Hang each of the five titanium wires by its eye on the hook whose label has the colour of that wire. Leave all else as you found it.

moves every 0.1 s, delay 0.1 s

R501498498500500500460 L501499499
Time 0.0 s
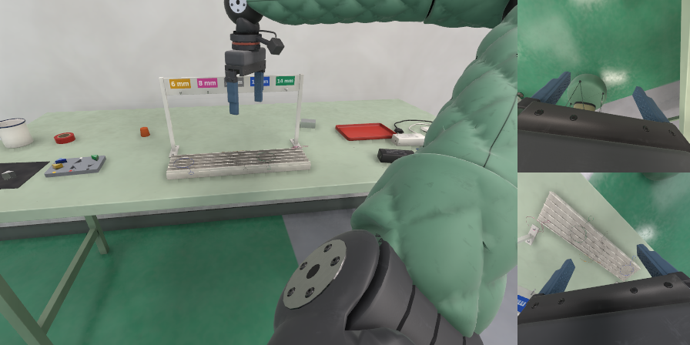C531 R493552413500600500454500411110e611495365 L371565314500600500546500589110e339527193

R501502496501501500460
R500509492501503500460 L500498498
R499522493503512501460 L500498498
R498536497507523503460
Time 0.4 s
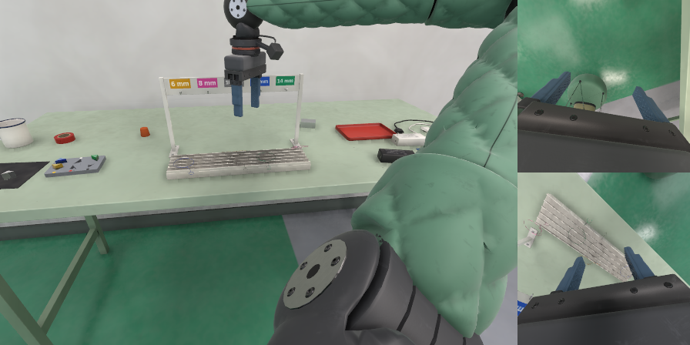C531 R493555411500600501450501413070e611495364 L371565314500600500546500589110e339527193

R497545500509529504460
R496547502509531505475
R497545503508531506500
R498542503508531508500
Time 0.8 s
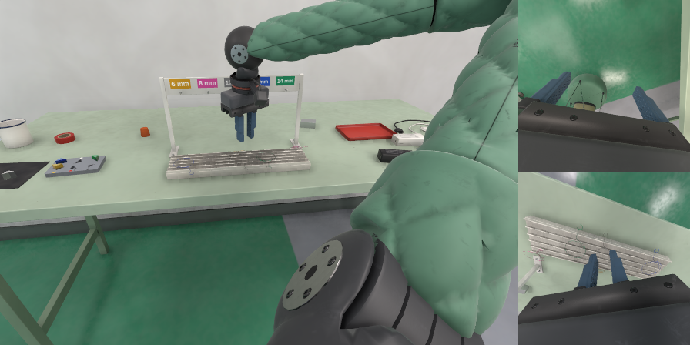C531 R492575412497599514418506443022e609491362 L371565314500600500546500589110e339527193

R500533501507527508500
R501521500506521506500
R501510499504513504500
hold
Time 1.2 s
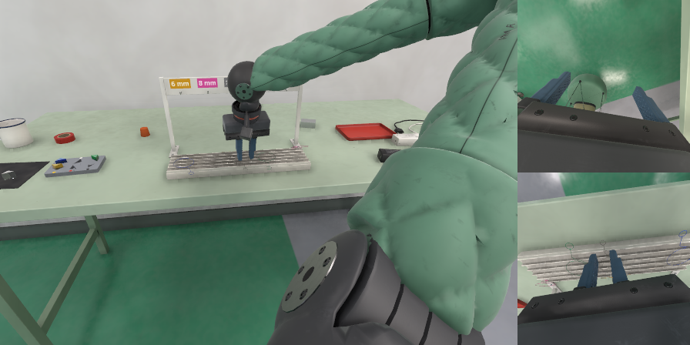C531 R491588413495597524403501476022e606487362 L371565314500600500546500589110e339527193

hold
hold
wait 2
R500497498
hold
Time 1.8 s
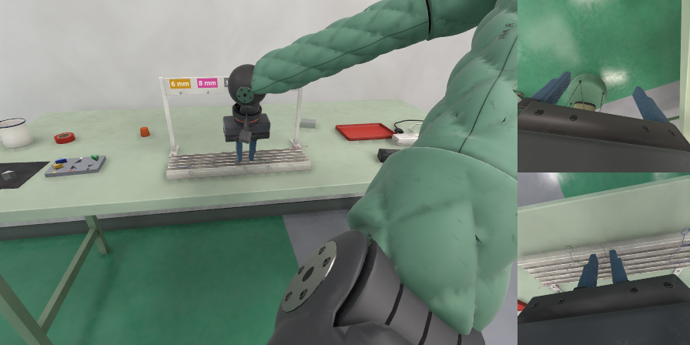C531 R491589413495597525402500478022e606487362 L371565314500600500546500589110e339527193

R501497499
hold
hold
R500505499500501500500
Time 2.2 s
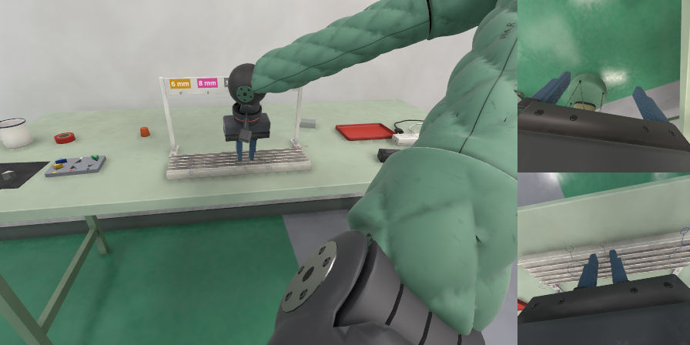C531 R491588413494597525402500478022e606487362 L371565314500600500546500589110e339527193

R500512499
R500515499
R500513499
R500510498
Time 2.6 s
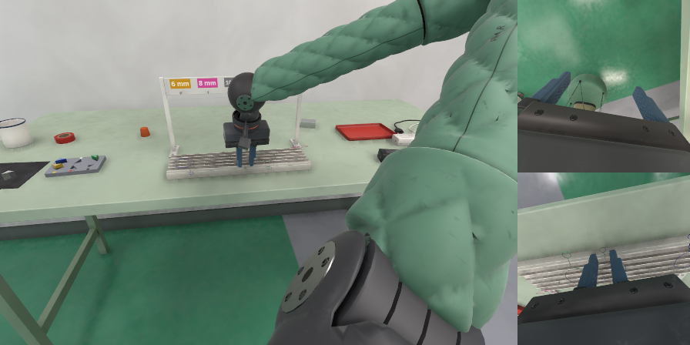C531 R491594413495597525402500479022e605488364 L371565314500600500546500589110e339527193

R500506498
Re493501507
hold
hold
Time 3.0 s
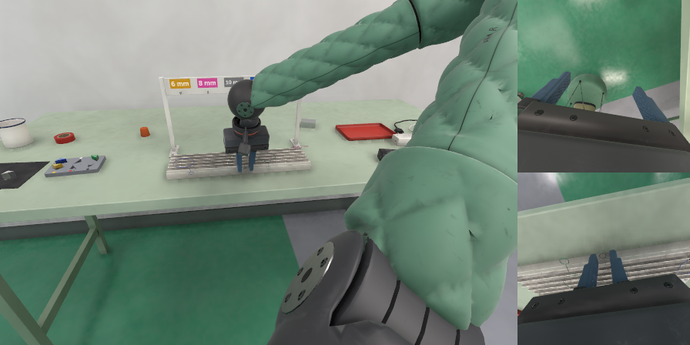C531 R491596413495597525402500479022e604488366 L371565314500600500546500589110e339527193

R501498499500501500488
hold
hold
hold
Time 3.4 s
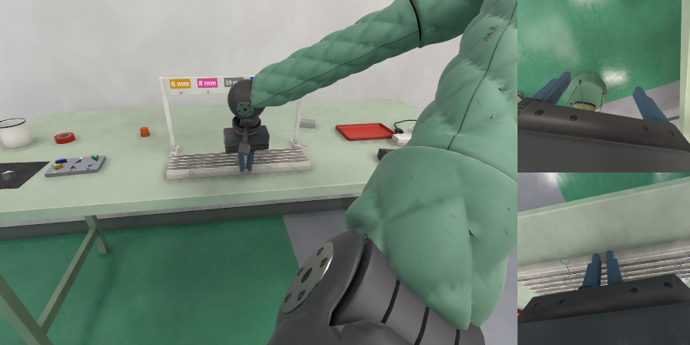C531 R491596413495597525402500480011e603488366 L371565314500600500546500589110e339527193

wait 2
R500495499
R500491499501499500500
R500485500502495499500
R500480501503489497500
R499474504507476493500
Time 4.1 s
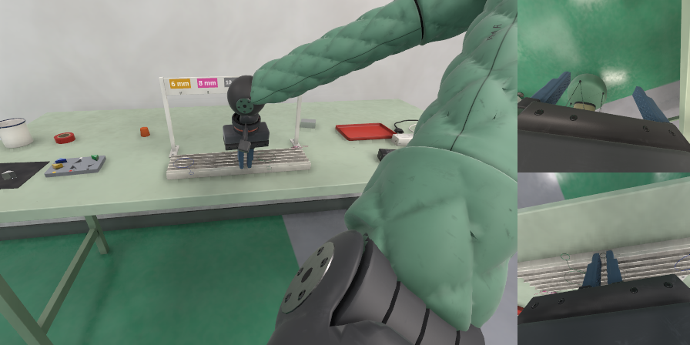C531 R491593413495596526403501477011e604487364 L371565314500600500546500589110e339527193

R497468507510464490500
R496465509512457486500
R495464511514454483500
R495465514515454480500
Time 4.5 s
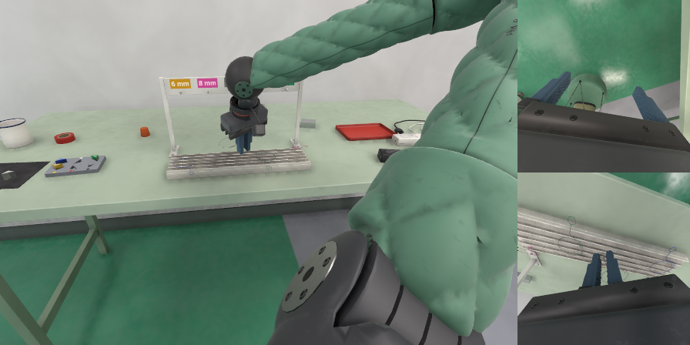C531 R490581417494593536426519436011e606485360 L371565314500600500546500589110e339527193

R495467515515455479500e494490497
R495468517515455477500e492488496
R495468518515456475500
R495470519516458473500
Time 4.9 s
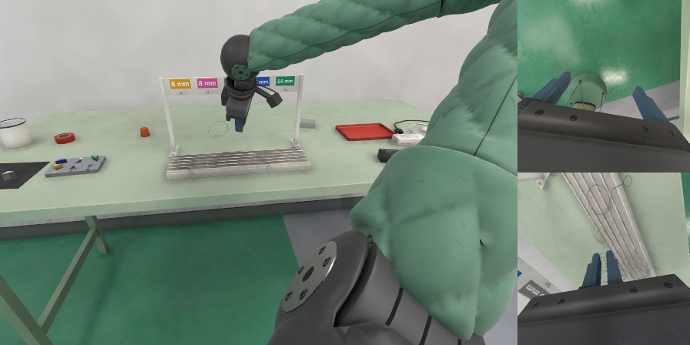C531 R487567424492586551491550414011e606480356 L371566314500600500546500589110e339527193

R495471521516459472500e495500506
R496475523516460470500e497507511
R497479523516462469500e492499507
R497482522516463466500e487492505
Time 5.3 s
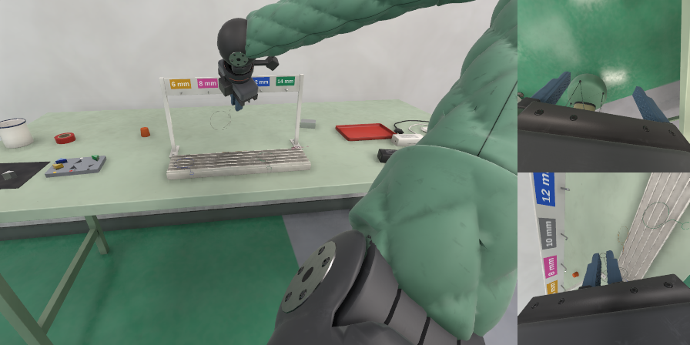C531 R485556433490576564562555444011e605479356 L371565314500600500546500589110e339527194

R497486519517465466500e492502510
R498491516515470469500e492501509
R500496514512476473500e487492504
R500497509509484481500e487491504
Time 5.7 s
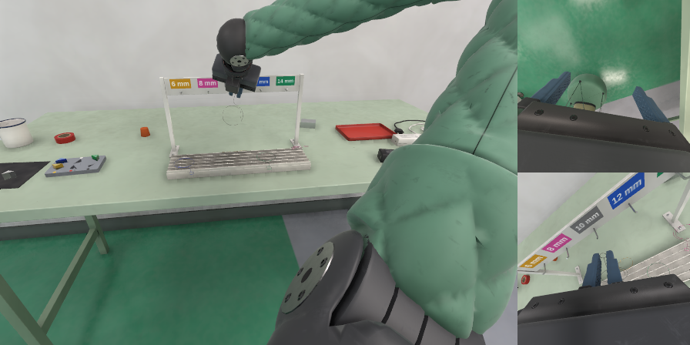C531 R484550443489565575598521496011e603477356 L371565314500600500546500589110e339527193

R500498505506490488500e495504510
Re500509511
R502498500501499499500
R501498498
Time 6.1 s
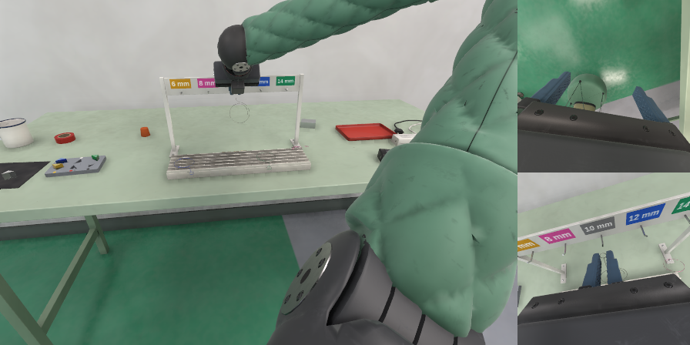C531 R484550446489560579599500514011e601476356 L371565314500600500546500589110e339527193

hold
hold
hold
R500499503
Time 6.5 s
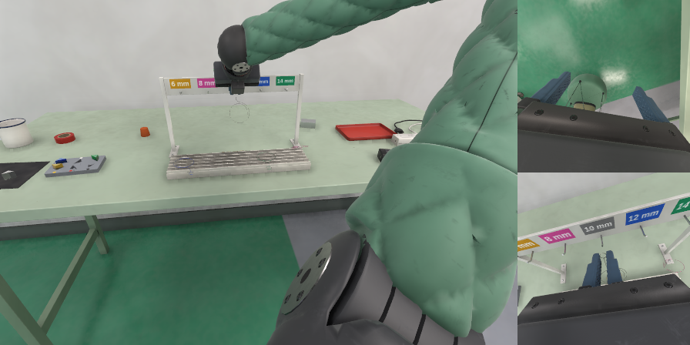C531 R484550446489560579599500514011e601476356 L371565314500600500546500589110e339527193

R500500507
R500501508
R499501508
R499500506
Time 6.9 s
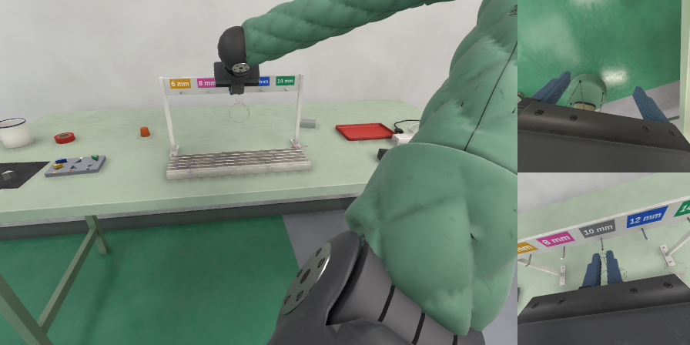C531 R483551448489560579599500514011e601477358 L371565314500600500546500589110e339527193

R500500504
R500501503
R500503504
R499504505
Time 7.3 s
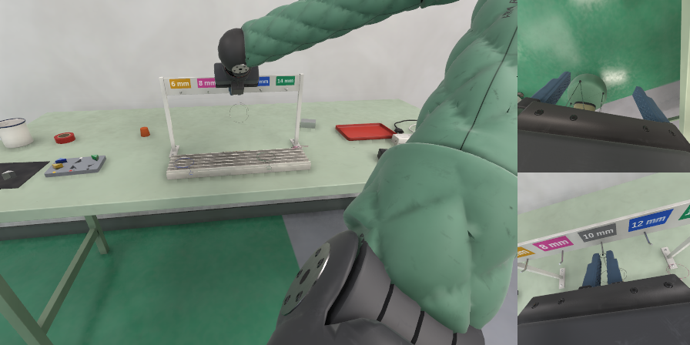C531 R483552451489560579599500514011e600478360 L371565314500600500546500589110e339527193

R499503505
R499502505
R500500505
R500499503
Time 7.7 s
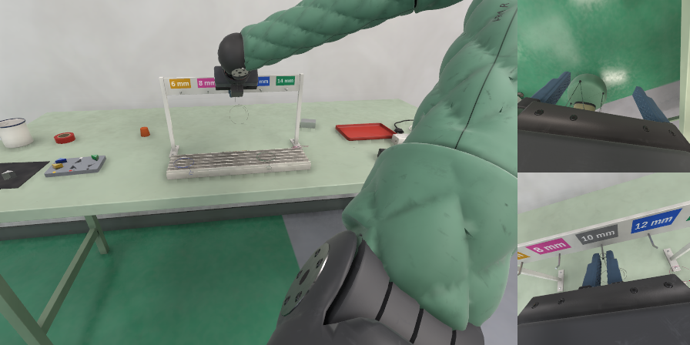C531 R482554454489560579599500514011e599479362 L371565314500600500546500589110e339527193

hold
hold
hold
hold
R501498499501500500511
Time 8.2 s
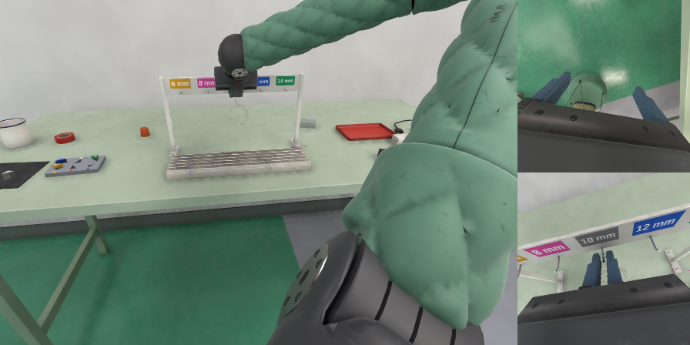C531 R482555455489560579599500514011e598480363 L371565314500600500546500589110e339527193

R501498498
R501497497
R501497495
R501497492
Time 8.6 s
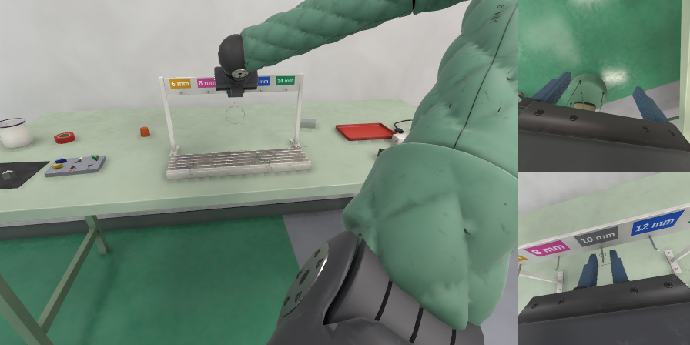C531 R483555455489559580599500514022e599479363 L371565314500600500546500589110e339527193

R501498490
R501498487
R500500484499501502508
R498503481496506507500
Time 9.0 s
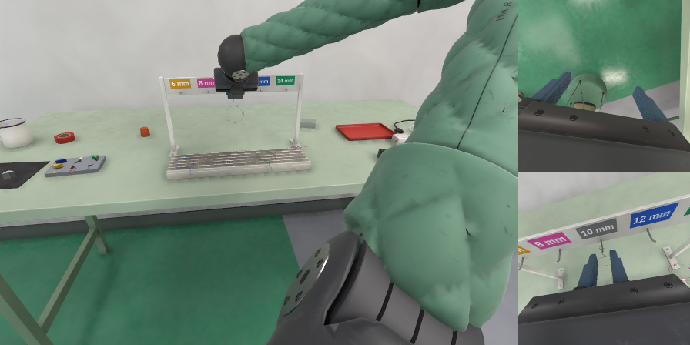C531 R483555450489559580599500514022e599479361 L371565314500600500546500589110e339527193

R497506480494513512500
R494509480490523520500
R492511482487531527500
R491513485486537530500
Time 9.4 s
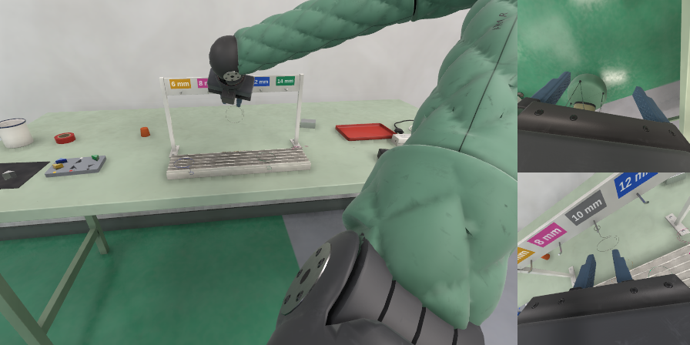C531 R480558443494566575596524486030e600483364 L371565314500600500546500589110e339527194

R491514488487540529500
R491515490489542528500
R490516491490544527500
R491517493491545525500
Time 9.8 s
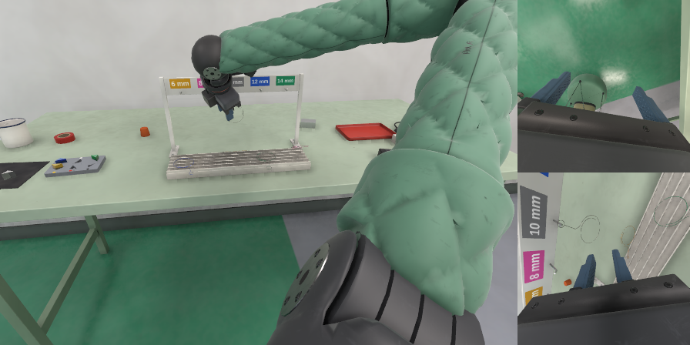C531 R476565438503578562553551432030e597496377 L371565314500600500546500589110e339527193

R491518495492547524500
R492518497493547521500
R494518498494548519500
R495518498496550517500e478527524
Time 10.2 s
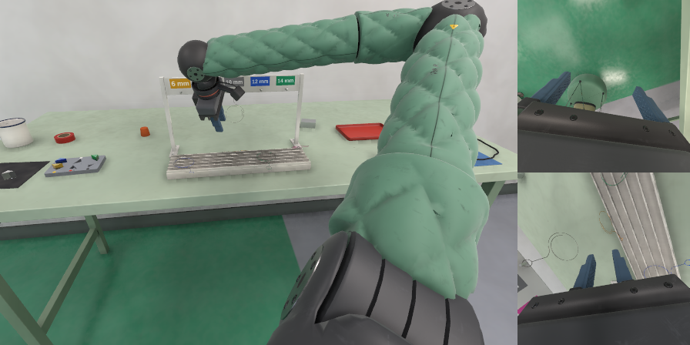C531 R473574436513588546479548415030e590509389 L371565314500600500546500589110e339527193

R497517498498550515500
R499516498499550512500
R500514499499551510500
R501512500500550508500e481509512
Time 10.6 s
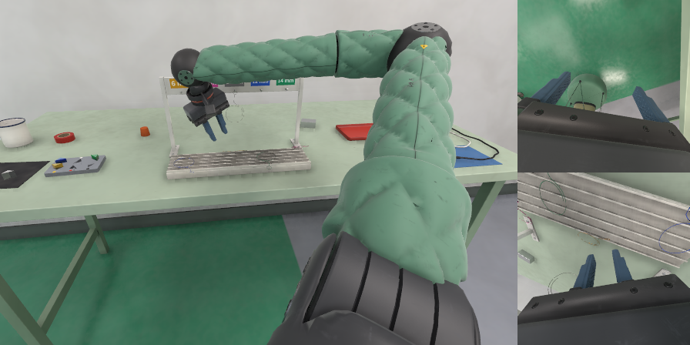C531 R471582436523593528417534455030e584519396 L371565314500600500546500589110e339527193

R503510499502549506500
R503507498503542503500
R503505498502534502500
R503503499502524501500
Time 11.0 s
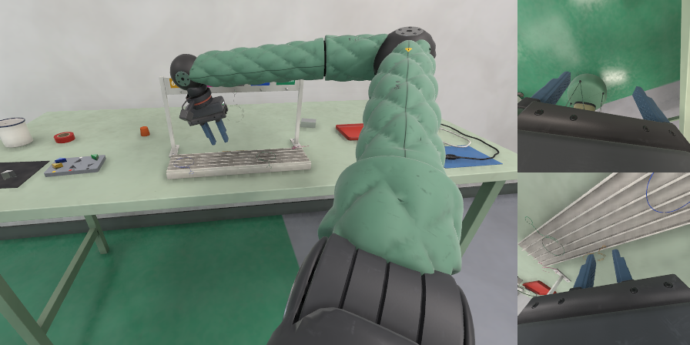C531 R472587436530595512406528518030e578520400 L371565314500600500546500589110e339526193

R503501498501514500500
R502499498500507500500
R501498499500502500500
hold
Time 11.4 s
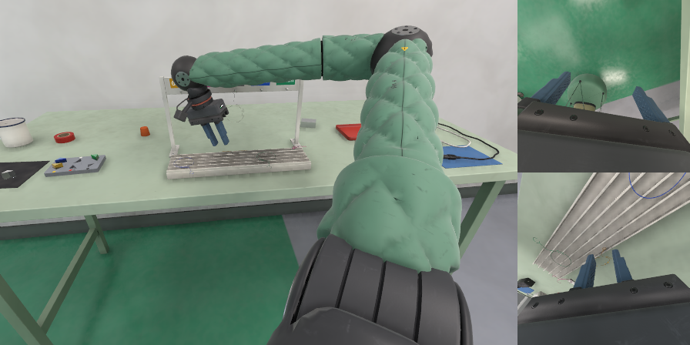C531 R472588436532595507411527537030e577520400 L371565314500600500546500589110e339526193

hold
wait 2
R502498498
hold
hold
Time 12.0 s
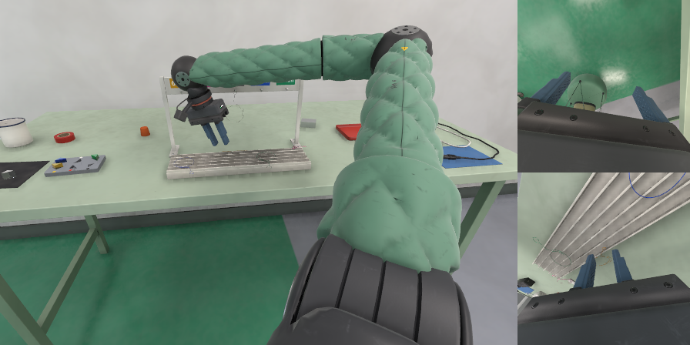C531 R472588436532595507411527536030e577520400 L371565314500600500546500589110e339526193

hold
R503501499500493503488
R504505500500487507500
R504509501500485508500
R503509500501487506500
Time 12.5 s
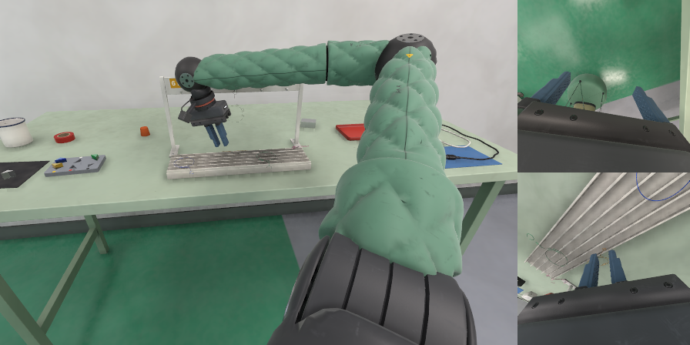C531 R473589436526596510406523527018e582525400 L371565314500600500546500589110e339526193

R503509499501491504500
R502507499500496502500
R502505500
R502503500
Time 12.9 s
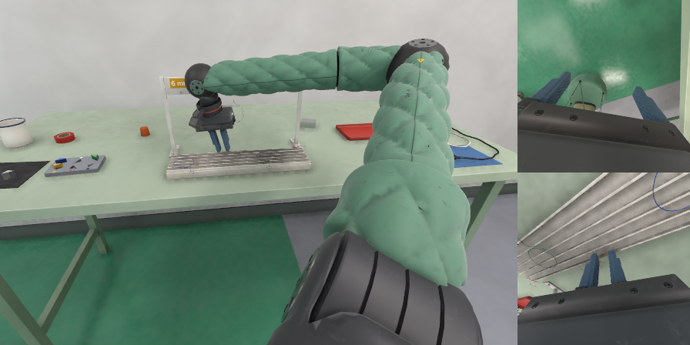C531 R473594437518597514402516514018e586526398 L371565314500600500546500589110e339527193

hold
hold
R501499499500500500490
hold
